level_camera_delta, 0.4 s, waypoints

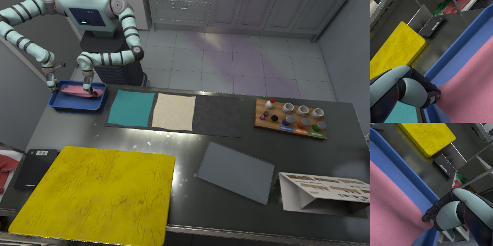R -778 984 711, 0 100 0, -9 0 -100, 0, tips 10 44 99, 17 35 102, 3 50 104. L -567 984 691, 1 100 0, 9 0 100, 0, tips 15 -38 102, 18 -42 105, 4 -35 104. Base. Camera 1055, 1 90 44, 100 -1 0

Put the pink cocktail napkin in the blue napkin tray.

R498516477500500500500t506517490i498487492m501492496 L498515477499500501500t503474485i496524486m501508495 B500500500
